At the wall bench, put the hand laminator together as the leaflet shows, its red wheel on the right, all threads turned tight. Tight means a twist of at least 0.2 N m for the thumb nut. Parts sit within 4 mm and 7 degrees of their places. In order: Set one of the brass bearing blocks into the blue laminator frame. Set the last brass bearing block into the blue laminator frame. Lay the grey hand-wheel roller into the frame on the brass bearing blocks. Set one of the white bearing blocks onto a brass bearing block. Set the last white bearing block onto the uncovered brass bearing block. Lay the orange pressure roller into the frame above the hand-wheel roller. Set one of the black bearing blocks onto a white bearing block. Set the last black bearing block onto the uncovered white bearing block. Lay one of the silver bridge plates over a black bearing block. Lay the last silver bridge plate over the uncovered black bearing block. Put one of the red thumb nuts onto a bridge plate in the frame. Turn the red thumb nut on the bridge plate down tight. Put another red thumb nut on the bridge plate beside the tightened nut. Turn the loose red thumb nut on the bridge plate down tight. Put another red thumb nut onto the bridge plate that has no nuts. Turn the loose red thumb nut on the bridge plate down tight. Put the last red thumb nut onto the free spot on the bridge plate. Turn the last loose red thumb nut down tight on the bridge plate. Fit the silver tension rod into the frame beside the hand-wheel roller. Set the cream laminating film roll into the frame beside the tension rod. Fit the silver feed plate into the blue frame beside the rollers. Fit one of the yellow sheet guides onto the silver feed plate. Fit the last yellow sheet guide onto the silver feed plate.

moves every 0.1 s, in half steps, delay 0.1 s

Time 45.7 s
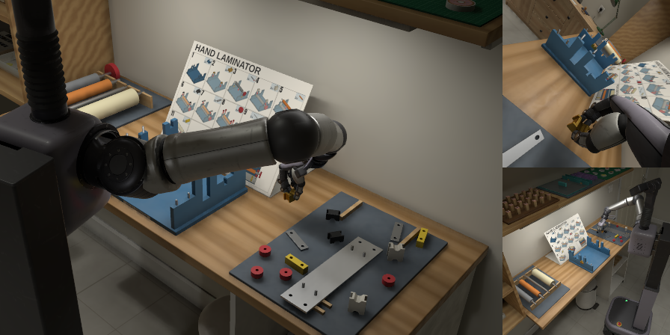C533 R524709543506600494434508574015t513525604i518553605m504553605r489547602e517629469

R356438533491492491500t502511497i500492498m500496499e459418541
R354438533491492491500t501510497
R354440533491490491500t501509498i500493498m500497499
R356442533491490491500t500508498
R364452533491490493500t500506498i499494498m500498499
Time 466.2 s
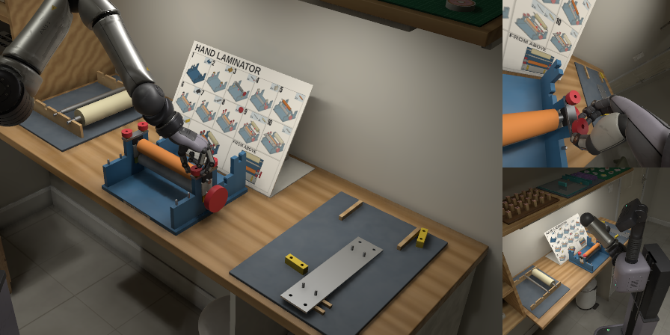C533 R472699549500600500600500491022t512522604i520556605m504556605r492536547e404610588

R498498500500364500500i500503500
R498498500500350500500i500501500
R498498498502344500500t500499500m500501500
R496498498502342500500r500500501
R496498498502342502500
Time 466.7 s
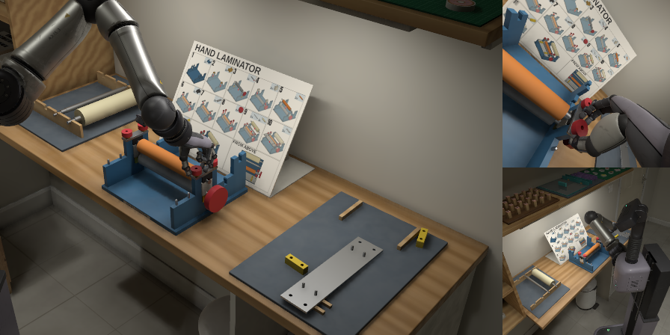C533 R472699549500600499573501568028t512518604i520559605m504558605r492535547e418614579

R494498500500342502500
R496500500500344502500m500502500e551542456
R496498500500344502500i500501500r500499503
R496498498500344502500m501501500r500499504
R498498498500342500500r500499505
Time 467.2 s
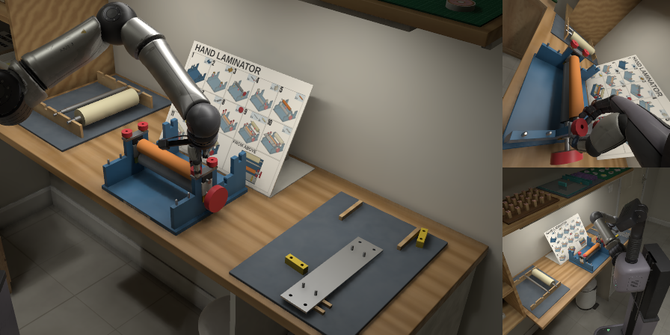C533 R472699549500600499476501597029t512518604i520559605m504559605r492535549e430622569

R498498500500342500500r500499504e512526501
R498498500500350502500i500501500
R498496500500390502500r500500502
R498496500
hold
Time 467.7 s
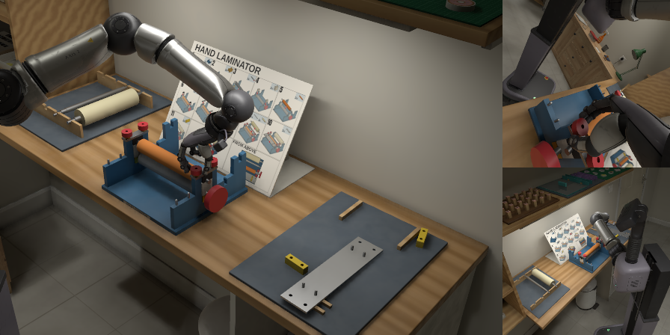C533 R472699549500600500405500532029t512518604i520560605m505560605r492534555e432627570

hold
R498498500500498500500
hold
Rt500504500i500497500m500497500
Rt500505500i500491500m500496500
hold
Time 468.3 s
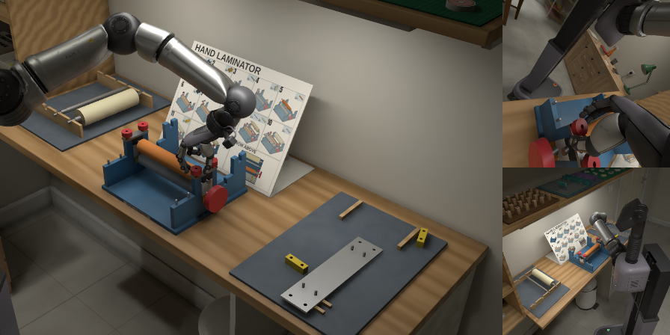C533 R472699549500600500402500521029t512519604i520560605m505559605r492534555e432627570

R498500500500502500500t500501500i500496500m500496500
R498500500500504500500t500499500i500501500m500496500
R498500500500506500500m500496500
R498500500500508500500t502515496i498491498m500495498r500500499
R498500500500516498500t503527490i498484495m499489494r500500497
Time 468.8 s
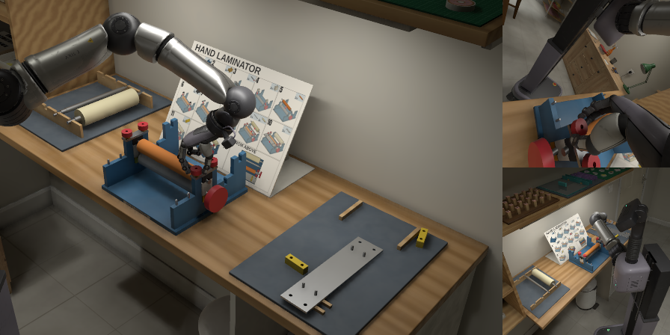C533 R471699549500600500403500522023t512520604i520556606m505555605r492534555e432627570

R498498500500526498500t502520494i498488497m499492496
R498498500500546498500t503522493i498488496m499491496
R498498500500568500500t504526490i497486495m500489495r500500498
R498498500500590500500t504528489i498485494m500488495r500500498
R498498500500606500500r500500498e501484486
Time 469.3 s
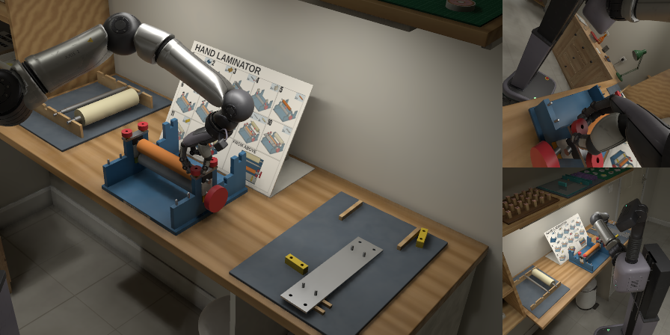C533 R471699549500600500409500542019t512523604i520554605m505554604r492534552e432627569

R498498500500614500500r500500498
R498498500502612500500i497486495r500500498
R498498500502584500500
R498498500500550500500r500501498
hold
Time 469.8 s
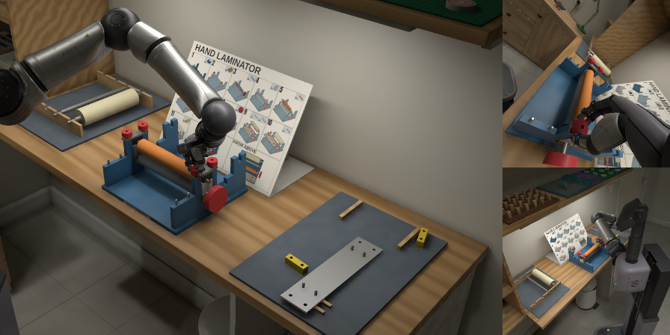C533 R471699549500600500458500591018t510523604i521553605m505554605r492534549e431623568

hold
Rt506527489r500501499
hold
R498498500500508498500
R498498500500544498500
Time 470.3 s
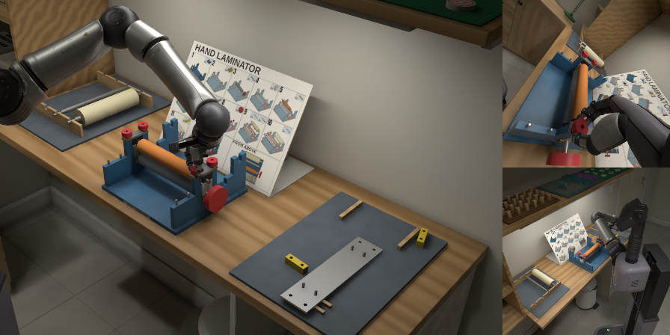C533 R472699549499600500467500594018t511523604i521553605m505554605r492536547e431623569

R498498500500586498500t506526490
R498498500500618500500e468468525
R498498500500630500500
R498498500500620500500
R498498500500604500500
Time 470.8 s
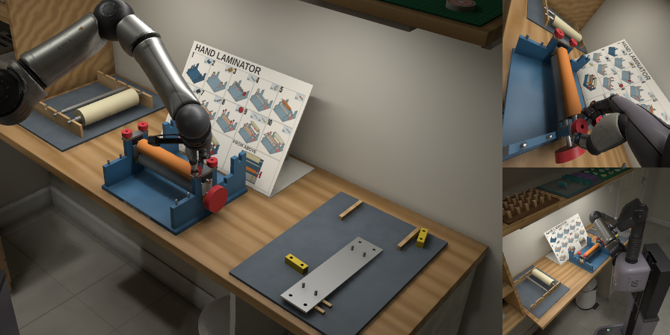C533 R472699549500600500518500598018t511523604i521553605m505554605r492536547e427619572

R498498500500584500500t509529488i496484494m499487494
R498498500500566500500t510532486i496483493m499485493
R498498498500544498500t512534483i496482492m499483492
Rt513533484m500485493
hold
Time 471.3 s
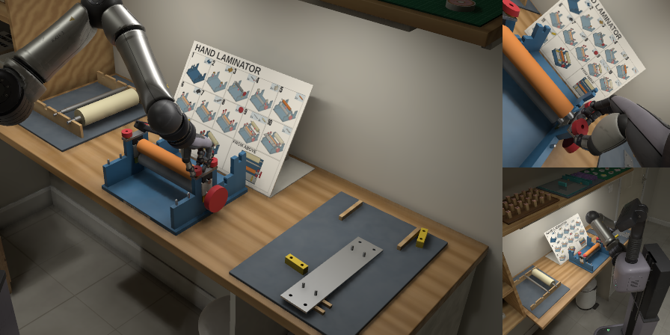C533 R472699549500600500568500573017t506524603i521553605m505554604r492536547e420615578

Rt516532485
hold
Rt516530486i495483493
Rt517529487m499486494
Ri496484494m499487494
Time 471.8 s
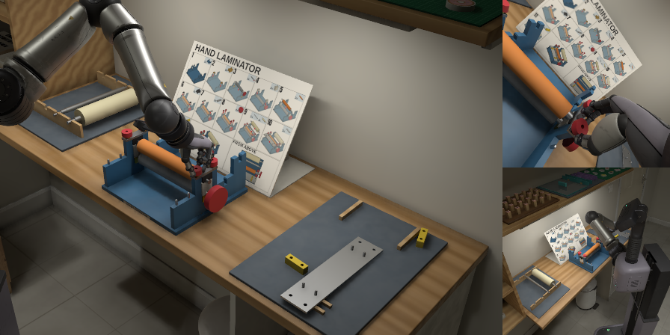C533 R472699549500600500571500571017t506524603i522553605m506554604r492536547e419615579

R498498500500504500500t517528488i497484494
R498498500500512500500
R496498502500522500500
R496498502500536500500m499488495
R496498502500536500500t516528488
